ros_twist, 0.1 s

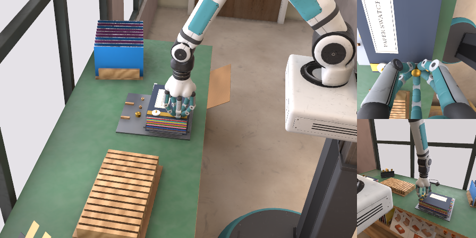R 505 -29 97, 0 0 -100, -67 74 0, 18, tips 0 -18 146, 17 -5 146, 10 14 146, -9 14 147, -17 -5 146. Base. Camera 323 1270 1076, 11 -78 -61, -98 -18 6

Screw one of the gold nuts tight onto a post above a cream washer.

twist: {linear: {x: -0.003, y: 0.001, z: -0.003}, angular: {x: 0.00, y: 0.01, z: -1.99}}
gripper: {position: 0.001}
thumb: {thumb_x: 0.000, thumb_y: 0.021, thumb_z: -0.010}
index: {index_x: -0.027, index_y: 0.006, index_z: -0.015}
middle: {middle_x: -0.015, middle_y: -0.021, middle_z: -0.016}
ring: {ring_x: 0.016, ring_y: -0.021, ring_z: -0.015}
little: {little_x: 0.028, little_y: 0.012, little_z: -0.018}
cmd_vel: {linear: {x: 0.000, y: 0.000}, angular: {z: 0.00}}
